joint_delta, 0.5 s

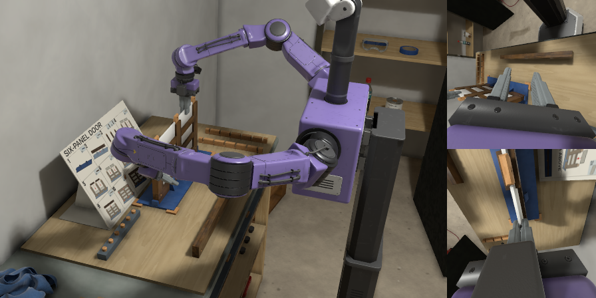R joints 127 24 41 74 -22 -87 -36, 601 -211 1105, 1 -1 -100, 100 0 1, 5. L joints 118 58 56 89 5 -109 41, 458 240 1122, -40 -59 -70, 12 73 -68, 40. Torso joints 830. Base. Camera -21 1411 1924, 24 -84 -49, -96 -29 3

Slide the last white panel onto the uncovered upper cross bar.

R497500499501496506498511 L500499500499500500500500 B500500500
